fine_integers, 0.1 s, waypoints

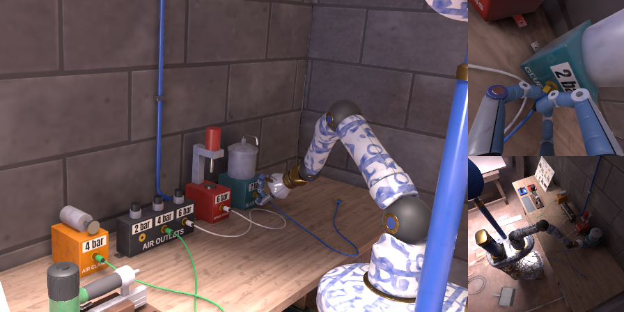R 691 -281 49, 80 -1 -60, 29 -87 40, 9, tips 0 -15 133, -5 -3 116, -13 11 134. Base. Camera -313 1124 693, 60 -75 -28, -77 -64 6
69125,-28091,4938,25316,6564,12593,938,0,-1537,13312,-520,-322,11637,-1263,1074,13430,0,0,0

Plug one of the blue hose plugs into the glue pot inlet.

68918,-28136,4693,24552,6432,13699,1001,0,-1728,13319,-368,-211,11761,-1486,1078,13421,-7,13,-6
